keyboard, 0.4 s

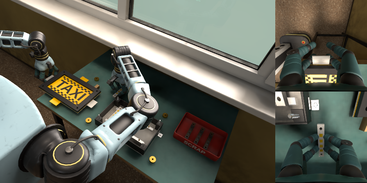R -20 701 678, 0 100 0, -84 0 55, 9, tips 19 -13 129, 19 13 130, -19 13 130, -19 -12 130. L -392 717 746, 0 100 0, 54 0 84, 25, tips 19 20 131, 19 -20 131, -19 -21 131, -19 21 132. Base. Camera 731, 7 72 69, 100 -10 0

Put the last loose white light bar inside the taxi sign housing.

R> d11 r51 s23 x9
